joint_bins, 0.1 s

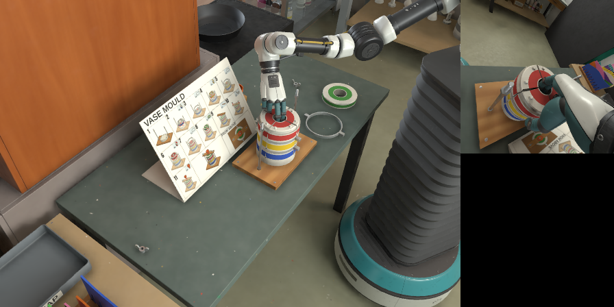R joints 51 12 52 44 -98 -77, 590 -241 162, -1 -1 -100, 23 97 -1, 59, tips 15 9 124, 24 84 125, 6 84 125, -10 41 64, -21 39 59. Torso joints 444. Base. Camera 1175 745 1148, -27 -64 -72, -92 39 0

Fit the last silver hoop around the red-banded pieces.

129 129 134 129 123 132 174 128 124 128 128 133 128 128 132 128 128 128 128 128 128 128 128 128 128 128
